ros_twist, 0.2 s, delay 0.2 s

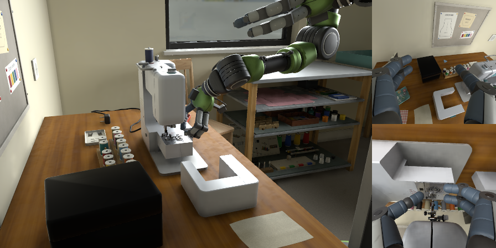R 578 -129 96, 48 5 -88, -24 97 -7, 34, tips 0 -27 130, 12 25 131, -12 25 131. L 520 191 420, 93 -13 -34, -14 -99 0, 86, tips 0 52 146, 12 -51 146, -12 -51 146. Base. Camera 721 726 433, -16 -93 -34, -99 17 0

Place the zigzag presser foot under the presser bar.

right_twist: {linear: {x: -0.150, y: -0.019, z: 0.003}, angular: {x: 0.29, y: 0.11, z: -0.69}}
right_gripper: {position: 0.064}
right_thumb: {thumb_x: 0.000, thumb_y: -0.051, thumb_z: 0.060}
right_index: {index_x: 0.000, index_y: 0.058, index_z: 0.061}
right_middle: {middle_x: 0.000, middle_y: 0.058, middle_z: 0.060}
left_twist: {linear: {x: 0.000, y: 0.000, z: 0.000}, angular: {x: 0.00, y: 0.00, z: 0.00}}
left_gripper: {position: 0.086}
left_thumb: {thumb_x: 0.000, thumb_y: 0.000, thumb_z: 0.000}
left_index: {index_x: 0.000, index_y: 0.000, index_z: 0.000}
left_middle: {middle_x: 0.000, middle_y: 0.000, middle_z: 0.000}
cmd_vel: {linear: {x: 0.000, y: 0.000}, angular: {z: 0.00}}
